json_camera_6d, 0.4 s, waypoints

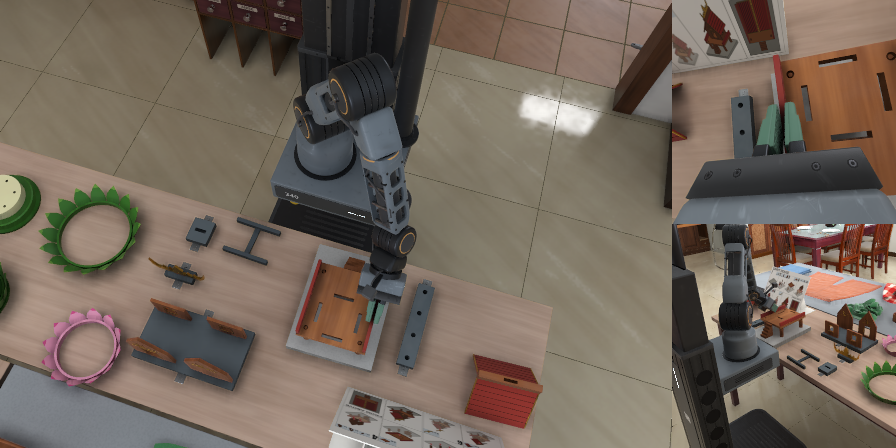R 84 199 1283, -20 92 34, -96 -26 12, 7. Base. Camera 2065, 0 -44 -90
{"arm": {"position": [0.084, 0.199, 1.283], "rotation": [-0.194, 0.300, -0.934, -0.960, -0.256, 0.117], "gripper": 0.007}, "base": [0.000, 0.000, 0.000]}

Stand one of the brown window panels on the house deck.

{"arm": {"position": [0.084, 0.199, 1.283], "rotation": [-0.195, 0.305, -0.932, -0.960, -0.255, 0.117], "gripper": 0.024}, "base": [0.000, 0.000, 0.000]}
